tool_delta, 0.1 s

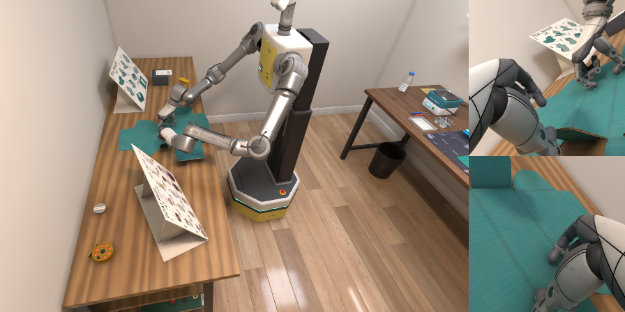R -347 1015 1289, -2 100 -1, -73 -2 -68, 27, tips 15 21 122, 16 81 124, 7 47 80, -11 44 72. L -316 948 1094, -41 83 38, 60 55 -57, 19, tips 16 -27 119, 17 -78 124, 6 -47 80, -11 -43 72. Base. Camera 1022, 4 69 72, 100 -6 0

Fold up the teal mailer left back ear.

R501499514500501500499t500501503i500500501m500500500r500500500 L516476519493501500495t500496502i500500500m500500500r500500499 B500500499
